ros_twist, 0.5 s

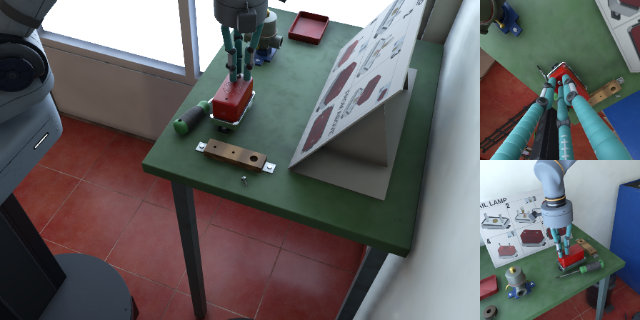R 395 443 89, 0 -1 -100, 100 2 0, 18. Camera 660 -262 706, -22 60 -77, 93 36 1

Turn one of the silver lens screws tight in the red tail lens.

twist: {linear: {x: -0.001, y: 0.001, z: 0.000}, angular: {x: 0.01, y: 0.01, z: 2.22}}
gripper: {position: 0.018}
